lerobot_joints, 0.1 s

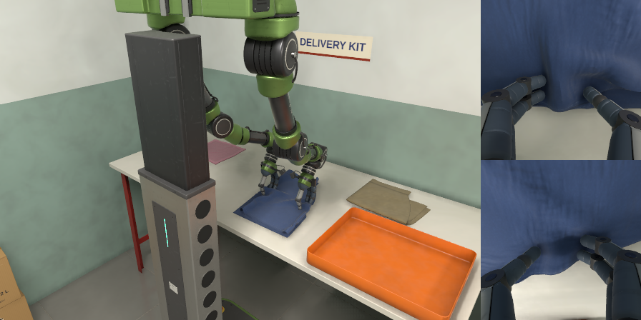R joints -13 21 50 8 -109 12, 477 -111 820, 1 0 -100, 100 3 1, 52, tips 0 -37 145, 12 35 146, -12 30 147. L joints -16 20 50 12 -108 18, 470 89 820, 1 0 -100, -100 -3 -1, 52, tips 0 40 145, 12 -28 146, -12 -29 146. Torso joints 790. Base. Camera -731 -862 1704, 66 62 -43, 68 -73 -2
{"right_j1.pos": -13.5, "right_j2.pos": 20.8, "right_j3.pos": 49.5, "right_j4.pos": 8.1, "right_j5.pos": -109.1, "right_j6.pos": 11.7, "right_grip.pos": 41, "right_thumb_x.pos": 0.0, "right_thumb_y.pos": -36.9, "right_thumb_z.pos": 145.3, "right_index_x.pos": 11.5, "right_index_y.pos": 34.6, "right_index_z.pos": 146.3, "right_middle_x.pos": -11.5, "right_middle_y.pos": 29.8, "right_middle_z.pos": 147.0, "left_j1.pos": -15.9, "left_j2.pos": 20.4, "left_j3.pos": 50.2, "left_j4.pos": 11.7, "left_j5.pos": -108.3, "left_j6.pos": 17.7, "left_grip.pos": 41, "left_thumb_x.pos": 0.0, "left_thumb_y.pos": 40.0, "left_thumb_z.pos": 145.1, "left_index_x.pos": 11.5, "left_index_y.pos": -28.3, "left_index_z.pos": 146.3, "left_middle_x.pos": -11.5, "left_middle_y.pos": -29.2, "left_middle_z.pos": 146.3, "t1.pos": 790.1, "forward.pos": 0.0, "left.pos": 0.0, "turn_left.pos": 0.0}

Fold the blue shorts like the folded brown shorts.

{"right_j1.pos": -13.5, "right_j2.pos": 21.0, "right_j3.pos": 48.5, "right_j4.pos": 8.1, "right_j5.pos": -108.6, "right_j6.pos": 11.6, "right_grip.pos": 40, "right_thumb_x.pos": 0.0, "right_thumb_y.pos": -37.6, "right_thumb_z.pos": 145.4, "right_index_x.pos": 11.5, "right_index_y.pos": 36.7, "right_index_z.pos": 146.1, "right_middle_x.pos": -11.5, "right_middle_y.pos": 24.0, "right_middle_z.pos": 145.9, "left_j1.pos": -15.8, "left_j2.pos": 20.5, "left_j3.pos": 49.3, "left_j4.pos": 11.7, "left_j5.pos": -107.9, "left_j6.pos": 17.6, "left_grip.pos": 37, "left_thumb_x.pos": 0.0, "left_thumb_y.pos": 39.7, "left_thumb_z.pos": 145.3, "left_index_x.pos": 11.5, "left_index_y.pos": -24.4, "left_index_z.pos": 146.3, "left_middle_x.pos": -11.5, "left_middle_y.pos": -23.6, "left_middle_z.pos": 146.3, "t1.pos": 789.4, "forward.pos": -0.2, "left.pos": 0.0, "turn_left.pos": 0.0}
